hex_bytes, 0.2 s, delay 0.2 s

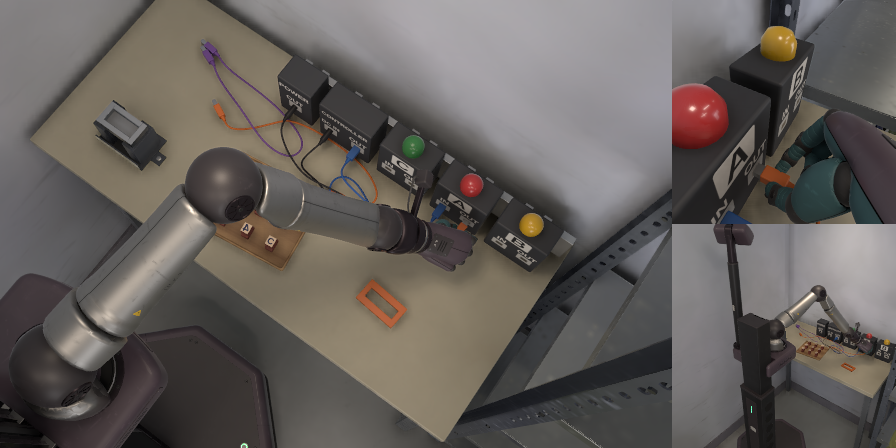R 233 1405 407, 26 87 41, 88 -3 -48, 2, tips 17 35 124, 16 60 125, 7 44 65, -10 42 58, -22 41 53. Camera 1461, 0 96 29, 100 0 0

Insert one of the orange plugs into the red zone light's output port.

8227F180B800800800FFF8168657BD82379F7AB8008008008008008007FC80C7F5
